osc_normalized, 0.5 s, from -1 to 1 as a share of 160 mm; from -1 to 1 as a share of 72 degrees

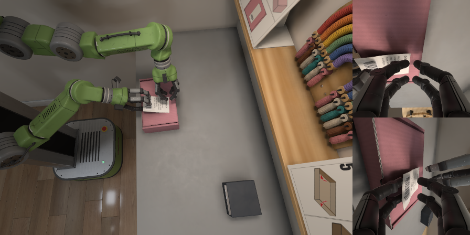R 581 14 114, 81 3 -59, 59 2 81, 24, tips 18 -20 146, 18 20 146, -18 20 146, -18 -21 146. L 680 30 124, 4 -34 -94, 100 2 4, 7, tips 18 11 147, 18 -12 147, -18 -11 146, -18 10 147. Base. Camera 693 -326 799, 1 35 -94, 99 -10 -2

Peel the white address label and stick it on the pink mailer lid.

[0.052, 0.000, -0.021, 0.002, -0.001, 0.028, 1.00, 0.000, 0.094, -0.028, 0.000, -0.113, -0.038, 0.000, -0.119, -0.041, 0.000, 0.113, -0.044, -0.025, -0.082, -0.102, 0.219, 0.008, 0.001, 0.89, 0.000, 0.000, 0.000, 0.000, 0.000, 0.000, 0.000, 0.000, 0.000, 0.000, 0.000, 0.000, 0.000, 0.000, 0.000]
